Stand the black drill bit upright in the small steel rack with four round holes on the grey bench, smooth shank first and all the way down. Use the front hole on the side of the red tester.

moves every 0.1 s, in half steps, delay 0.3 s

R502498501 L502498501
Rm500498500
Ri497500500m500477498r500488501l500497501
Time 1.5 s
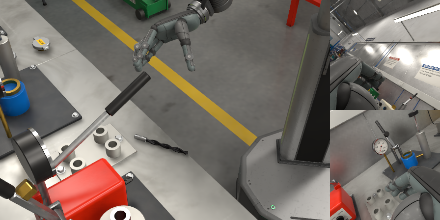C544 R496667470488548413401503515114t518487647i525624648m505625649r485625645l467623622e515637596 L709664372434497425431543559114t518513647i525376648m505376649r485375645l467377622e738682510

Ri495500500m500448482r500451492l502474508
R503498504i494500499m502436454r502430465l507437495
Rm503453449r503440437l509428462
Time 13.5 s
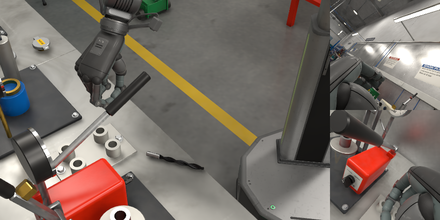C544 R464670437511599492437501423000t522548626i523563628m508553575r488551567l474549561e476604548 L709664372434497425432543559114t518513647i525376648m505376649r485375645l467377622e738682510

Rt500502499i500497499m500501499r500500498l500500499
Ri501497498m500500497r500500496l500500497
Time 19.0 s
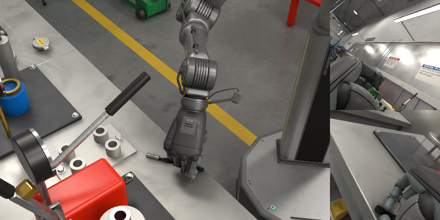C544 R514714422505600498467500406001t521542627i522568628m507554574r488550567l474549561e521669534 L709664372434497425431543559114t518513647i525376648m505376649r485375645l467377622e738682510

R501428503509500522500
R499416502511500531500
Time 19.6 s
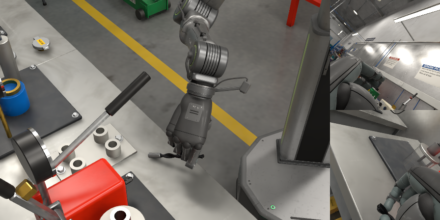C544 R513701423492600502467500406001t521542627i522568629m507554574r488551566l474550561e519668531 L709664373434497425431543559114t518513647i525376648m505376649r485375645l467377622e738682510

R485414508514500534500
R485426508511500531500
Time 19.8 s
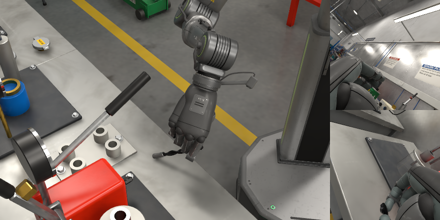C544 R512694423483598506467500406001t521542627i522568629m507554574r488551566l474550561e519668527 L709664372434497425431543559114t518513647i525376648m505376649r485375645l467377622e738682510

R486438506509500525500
R490458506507500517500
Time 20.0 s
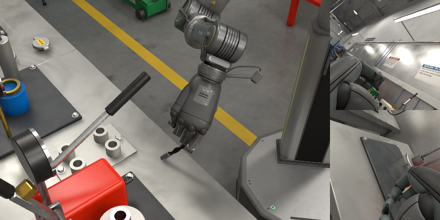C544 R510687424473596509467499406001t521542627i522568629m507554574r488551566l474550561e520668523 L709664372434497425431543559114t518513647i525376648m505376649r485375645l467377622e738682510

hold
hold
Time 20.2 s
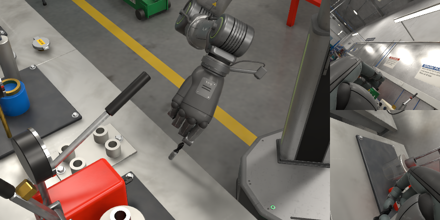C544 R508681424466593511467500406001t521542627i522568629m507554574r488551566l474550561e520667519 L709664372434497425431543559114t518513647i525376648m505376649r485375645l467377622e738682510

hold
R501498503501500503500
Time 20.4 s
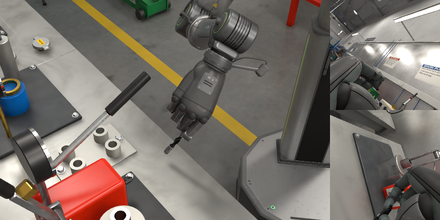C544 R507678425461591513467500405001t521542627i522568629m507554574r488551566l474550561e520667517 L709664372434497425431543559114t518513647i525376648m505376649r485375645l467377622e738682510

R502498501
hold
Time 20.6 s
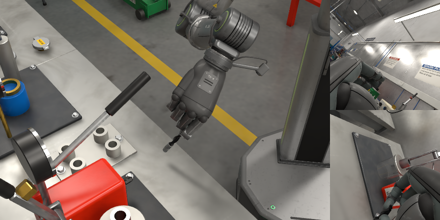C544 R507678425461591513467500406001t521542627i522568629m507554574r488551566l474550561e520667516 L709664372434497425431543559114t518513647i525376648m505376649r485375645l467377622e738682510

hold
R490488520
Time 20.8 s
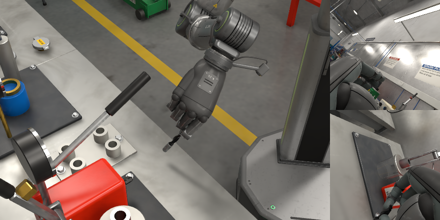C544 R507678425460591514467500406001t521542627i522568629m507554574r488551566l474550561e520667516 L709664372434497425432543559114t518513647i525376648m505376649r485375645l467377622e738682510

R478480538500502500500
R457470561497504496500
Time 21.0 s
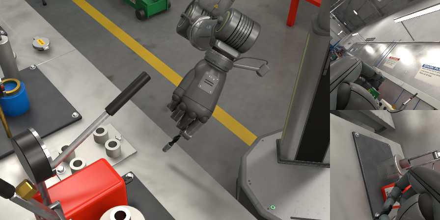C544 R507678425460591514467500406001t521542627i522568629m507554574r488551566l474550561e521668516 L709664372434497425431543559114t518513647i525376648m505376649r485375645l467377622e738682510

R443466574494506490500
R433466573490510484500i501494497
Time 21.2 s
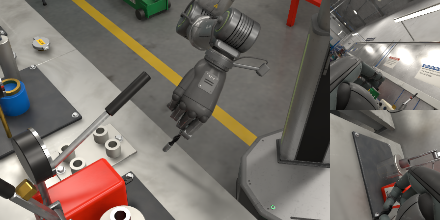C544 R506677425460591514467500406001t521542627i522568629m507554574r488551566l474550561e520667516 L709664372434497425431543559114t518513647i525376648m505376649r485375645l467377622e738682510

R431468568486514479500
R429472558483518473500
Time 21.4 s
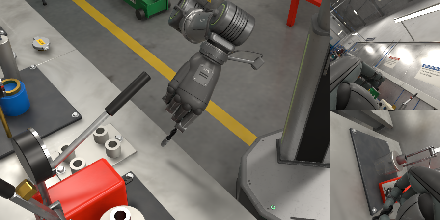C544 R503675430460591514466499406001t521542627i522567629m507554574r488551566l474550561e515664520 L709664372434497425432543559114t518513647i525376648m505376649r485375645l467377622e738682510

R425474549481520472500
R420476542480522469500
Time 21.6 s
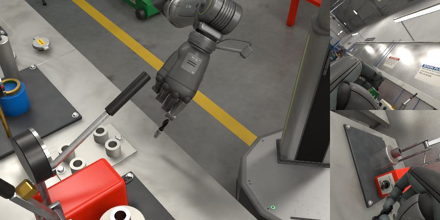C544 R498673436464593512464498407001t521542627i522567629m507554574r488551566l474550561e505656528 L709664373434497425432543559114t518513647i525376648m505376649r485375645l467377622e738682510

R410478530479524467500
R402482519475526465500
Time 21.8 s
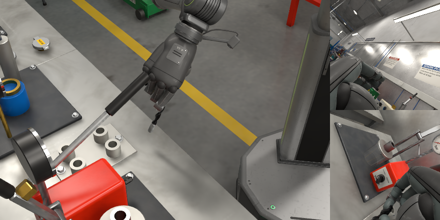C544 R493671440471595509459496409001t521542627i522567629m507554574r488551566l474550561e494644536 L709664373434497425432543559114t518513647i525376648m505376649r485375645l467377622e738682510

R394486504475526465500
R395492490474526464500
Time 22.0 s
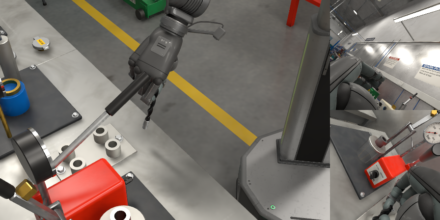C544 R487670443479598506454495411001t521542627i522567629m507554574r488551566l474550561e486630543 L709664373434497425432543559114t518513647i525376648m505376649r485375645l467377622e738682510

R404498477476524467500
R417506468478520473500
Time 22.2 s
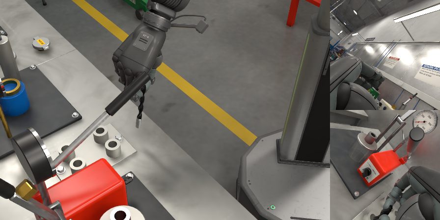C544 R479669444488599501448495415001t521542627i522567629m507554574r488551566l474550561e480615549 L709664373434497425432543559114t518513647i525376648m505376649r485375645l467377622e738682510

R438516468484514483500
R457520471
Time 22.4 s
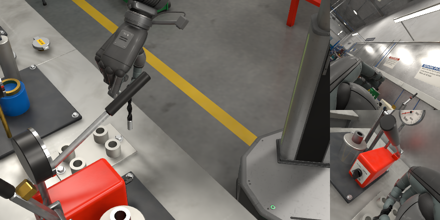C544 R472669442498600495441495419001t521542627i522567629m507554574r488551566l474550561e477604551 L709664373434497425432543559114t518513647i525376648m505376649r485375645l467377622e738682510

R476518481
hold
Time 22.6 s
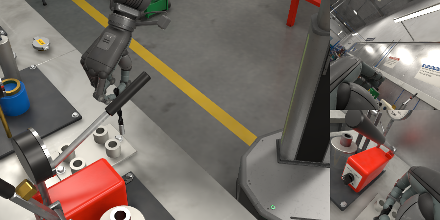C544 R466669440505599490437496423001t521542627i522567629m507554574r488551566l474550561e476601551 L709664372434497425432543559114t518513647i525376648m505376649r485375645l467377622e738682510

hold
hold
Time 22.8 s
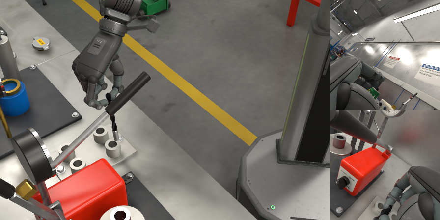C544 R462671437508599488435496424001t521542627i522567629m507554574r488551566l474550561e477604550 L709664372434497425432543559114t518513647i525376648m505376649r485375645l467377622e738682510

hold
hold
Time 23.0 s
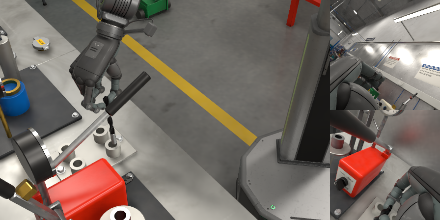C544 R461672436508599487435495424001t521542627i522567629m507554574r488551566l474550561e477607549 L709664372434497425432543559114t518513647i525376648m505376649r485375645l467377622e738682510

R499498506
R495500509
R494500511
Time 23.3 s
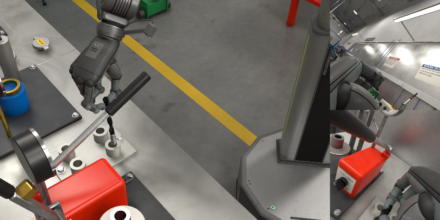C544 R461672436507599487435495424001t521542627i522567629m507554574r488551566l474550561e477608549 L709664373434497425432543559114t518513647i525376648m505376649r485375645l467377622e738682510

R494502511
R498506508
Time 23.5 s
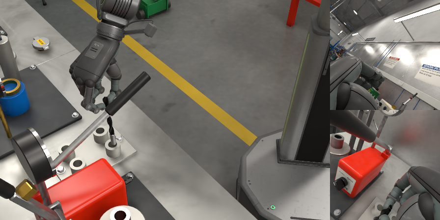C544 R461672436507599487435495424001t521542627i522567629m507554574r488551566l474550561e477608549 L709664372434497425432543559114t518513647i525376648m505376649r485375645l467377622e738682510

R500510504
R501516503
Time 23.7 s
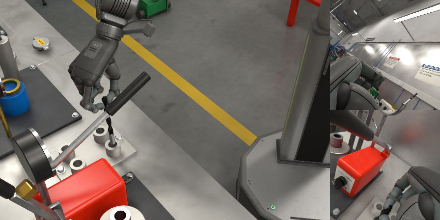C544 R460673437507599487435495424001t521542627i522567629m507554574r488551566l474550561e477607550 L709664372434497425432543559114t518513647i525376648m505376649r485375645l467377622e738682510

R502520501
R504516502
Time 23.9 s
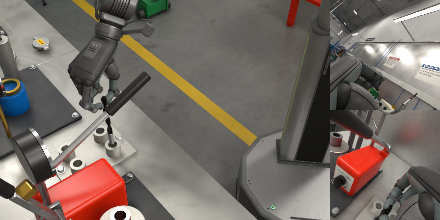C544 R460673437507599487435495424001t521542627i522567629m507554574r488551566l474550561e477607550 L709664373434497425432543559114t518513647i525376648m505376649r485375645l467377622e738682510

hold
hold
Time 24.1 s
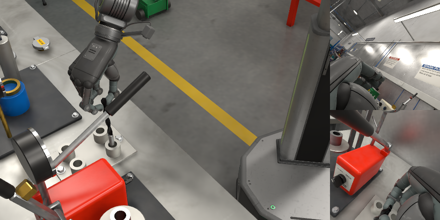C544 R460675437507599487435495424001t521542627i522567629m507554574r488551566l474550561e478608550 L709664372434497425432543559114t518513647i525376648m505376649r485375645l467377622e738682510

hold
hold
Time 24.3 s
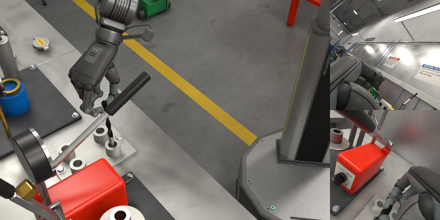C544 R460677437507599487435495424001t521542627i522567629m507554574r488551566l474550561e478611550 L709664372434497425432543559114t518513647i525376648m505376649r485375645l467377622e738682510

R504506502t500505499i501494497
R504516502
R504524500
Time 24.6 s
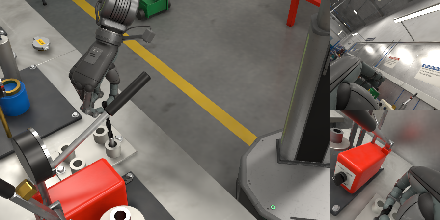C544 R460677437507599487435495424001t521542627i522567629m507554574r488551566l474550561e479611550 L709664372434497425432543559114t518513647i525376648m505376649r485375645l467377622e738682510

R504526500
R504524500
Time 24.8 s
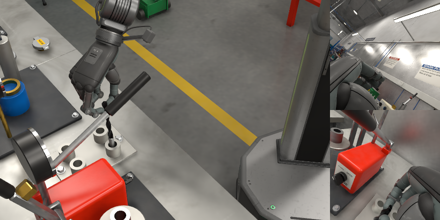C544 R460677437507599487435495424001t521542627i522567629m507554574r488551566l474550561e479611550 L709664372434497425432543559114t518513647i525376648m505376649r485375645l467377622e738682510

R504520500
hold
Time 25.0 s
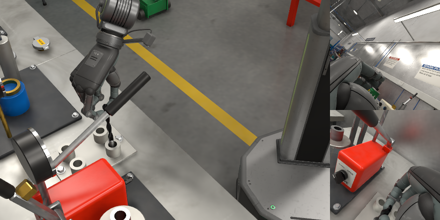C544 R460680437507599487435495424001t521542628i522567629m507554574r488551566l474550561e479614550 L709664372434497425432543559114t518513647i525376648m505376649r485375645l467377622e738682510

hold
hold
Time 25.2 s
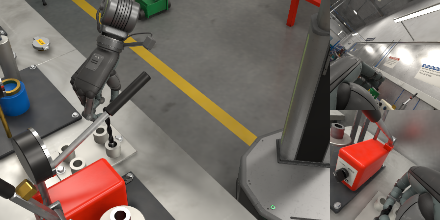C544 R460682437507599487435495424001t521542628i522567629m507554574r488551566l474550561e480616550 L709664372434497425432543559114t518513647i525376648m505376649r485375645l467377622e738682510

hold
R501500503t500504499i501495498
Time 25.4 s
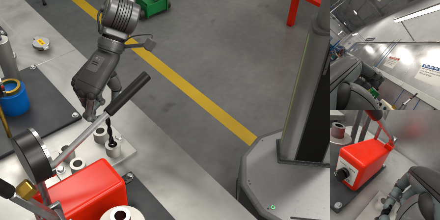C544 R461682437507599487435495424001t521542628i522567629m507554574r488551566l474550561e481618550 L709664373434497425432543559114t518513647i525376648m505376649r485375645l467377622e738682510

R501498503t500501500i500498500
R501496503t500499500i500501500
hold
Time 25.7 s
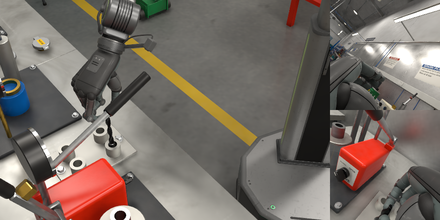C544 R460682437507599487435495424001t521542628i522567629m507554574r488551566l474550561e481618549 L709664373434497425432543559114t518513647i525376648m505376649r485375645l467377622e738682510

R503496504t500499500i500501500
R503494504t500499500i500501500
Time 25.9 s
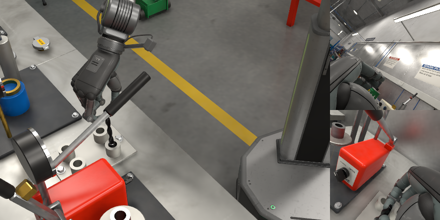C544 R460682437507599487435495424002t521541628i522568629m507554574r488551566l474550561e481618549 L709664372434497425432543559114t518513647i525376648m505376649r485375645l467377622e738682510

R503484504t500497500i499503500
R503472504t500492500i499509500m500499504r500498503l501498502
R503452506t500490502i499511500m500498508r500499505l500498503
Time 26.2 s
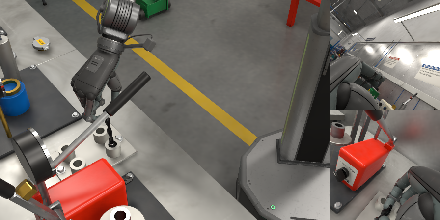C544 R460682437507599487435495424003t521540628i522569629m507554574r488551566l474550561e481618549 L709664372434497425432543559114t518513647i525376648m505376649r485375645l467377622e738682510

R506436510499500502500t500493501m500498509r500496506l501497507
R512428520493502510500t500497500i499504501m500499509r500499507l500500505
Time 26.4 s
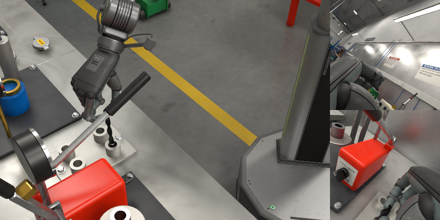C544 R460681437507599487435495424006t521539628i522570629m507554574r488551566l474550561e481617550 L709664372434497425432543559114t518513647i525376648m505376649r485375645l467377622e738682510

R518432530486502518500m500500506l501500503
R527444543480500526500r500501504l500500502
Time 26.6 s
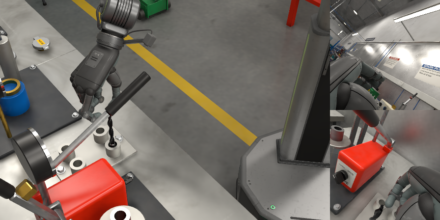C544 R460678437507599487435495424016t520532629i521578629m507552580r488549570l474548563e480614550 L709664372434497425432543559114t518513647i525376648m505376649r485375645l467377622e738682510

R534458552475498530500m500500502l500500502
R538470558474498534500r500500502l500500502
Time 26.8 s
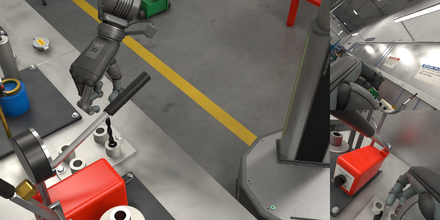C544 R461672438505599485435492425018t520531628i520580629m507551585r488548574l474548567e478608551 L709664372434497425432543559114t518513647i525376648m505376649r485375645l467377622e738682510

R540480561471498534500r500500502l501500502
R542488562471498534500
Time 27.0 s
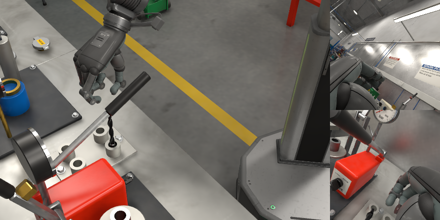C544 R462668441497598480435483426018t520531628i520581630m507552587r488548576l474547568e476599554 L709664372434497425432543559114t518513647i525376648m505376649r485375645l467377622e738682510

R540492561472498533500l501499501
R538496558474500532500
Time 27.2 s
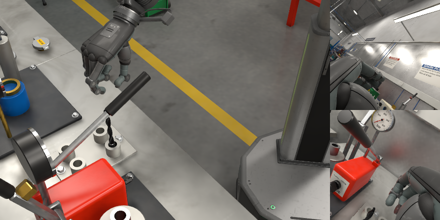C544 R464666445489596474438472427018t520531628i520581630m507551588r488548577l474548569e476593559 L709664373434497425432543559114t518513647i525376648m505376649r485375645l467377622e738682510

R531498552477500526500
R524500542482500522500
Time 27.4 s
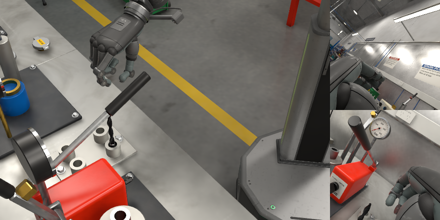C544 R467665450480592466441461429018t520531628i520581630m507551588r488548579l475547570e478592564 L709664373434497425432543559114t518513647i525376648m505376649r485375645l467377622e738682510

R516500526
hold
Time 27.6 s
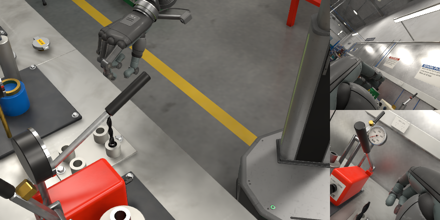C544 R469665454473588460445452432018t520531628i520581630m507551588r488548579l475547571e480595569 L709664373434497425432543559114t518513647i525376648m505376649r485375645l467377622e738682510

hold
hold
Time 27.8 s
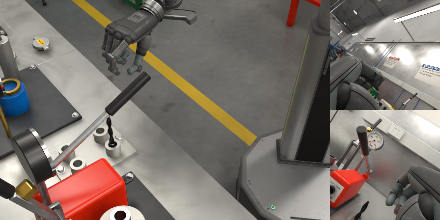C544 R470665457468584456448446434018t520531628i520581630m507551588r488548579l475547571e483600574 L709664373434497425432543559114t518513647i525376648m505376649r485375645l467377622e738682510

hold
hold
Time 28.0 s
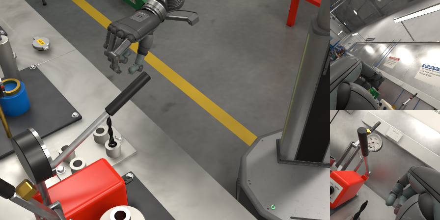C544 R471665457467583455449444435018t520531628i520581630m507551588r488548579l475547571e484603577 L709664373434497425432543559114t518513647i525376648m505376649r485375645l467377622e738682510

hold
hold
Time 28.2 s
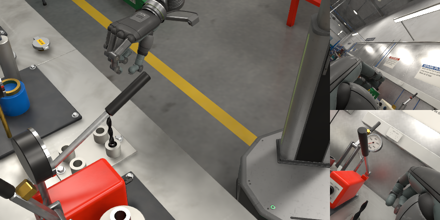C544 R471665457466583455449444435018t520531628i520581630m507551588r488548579l475547571e485603577 L709664372434497425432543559114t518513647i525376648m505376649r485375645l467377622e738682510

hold
hold
